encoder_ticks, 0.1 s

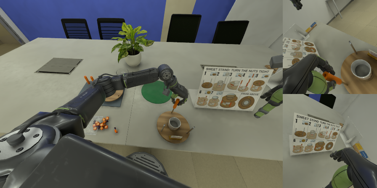R joints 111 71 -89 127 -109 99 -99, 418 -323 334, -1 1 -100, 87 -50 -1, 96, tips 15 -12 123, 21 106 124, 4 106 125, -13 107 122, -28 104 102. L joints 66 18 -70 87 81 -64 -22, 469 -65 152, 0 -3 -100, -11 99 -3, 11, tips 15 -32 124, 23 -58 125, 6 -59 125, -10 -43 56, -22 -42 51. Torso joints 409. Base. Head 20 50. Camera 93 24 623, 60 22 -77, 34 -94 0
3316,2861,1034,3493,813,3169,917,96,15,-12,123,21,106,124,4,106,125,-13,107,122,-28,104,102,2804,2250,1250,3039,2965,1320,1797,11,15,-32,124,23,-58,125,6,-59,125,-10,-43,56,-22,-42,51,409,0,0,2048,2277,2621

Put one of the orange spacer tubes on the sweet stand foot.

3317,2861,1034,3494,813,3171,917,96,15,-12,123,21,106,124,4,106,125,-13,107,122,-28,104,102,2770,2248,1238,3022,2945,1349,1774,0,16,-48,119,22,-50,122,6,-51,121,-10,-43,56,-21,-42,51,409,0,0,2048,2277,2621
